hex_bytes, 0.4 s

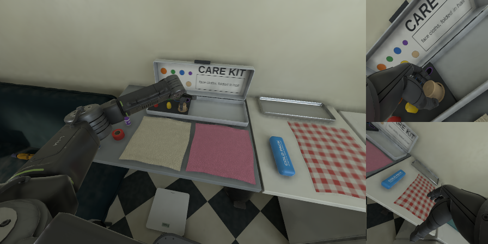R 505 291 84, 0 100 0, 28 0 96, 81, tips 13 -10 103, 18 89 104, 3 90 105, -11 90 102, -24 88 86. L -3 456 562, 1 100 7, -18 7 -98, 46, tips 12 -10 105, 20 -68 106, 5 -68 106, -9 -34 51, -19 -34 46. Base. Head 16 46. Camera 512, 0 72 69, 100 0 0

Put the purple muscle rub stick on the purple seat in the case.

7FB8018028008008000008008008008008008008008008008008008008008008006A489C6998008008007558007DF8007F481880080082180080280082280B80781B800800800800800
